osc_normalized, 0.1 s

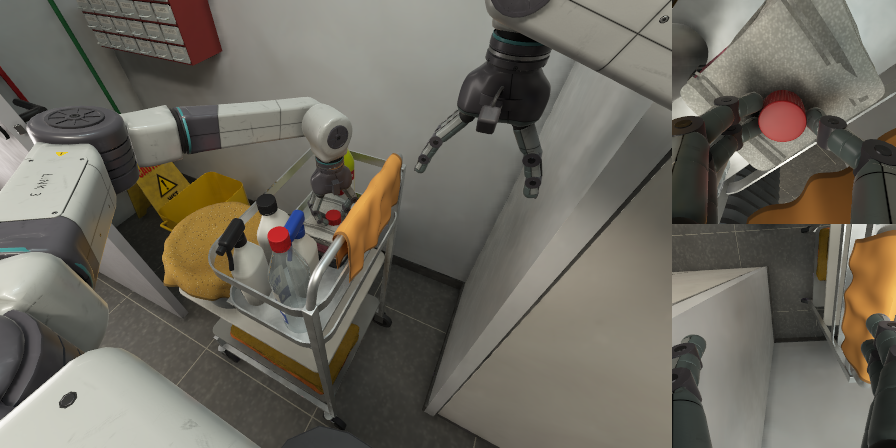R 513 48 1173, 0 0 -100, 0 100 0, 126, tips 0 -75 146, 12 74 147, -12 74 147. L 572 325 907, 0 0 -100, 72 -69 0, 33, tips 0 25 146, 12 -25 147, -12 -24 147. Camera 119 42 1456, 58 35 -74, 48 -88 -4

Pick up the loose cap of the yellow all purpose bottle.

[0.000, 0.000, 0.000, 0.000, 0.000, 0.000, -1.00, 0.000, 0.000, 0.000, 0.000, 0.000, 0.000, 0.000, 0.000, 0.000, 0.000, 0.000, 0.000, 0.000, 0.000, 0.000, 0.75, 0.000, -0.042, -0.024, 0.000, 0.026, -0.020, 0.000, 0.029, -0.017]
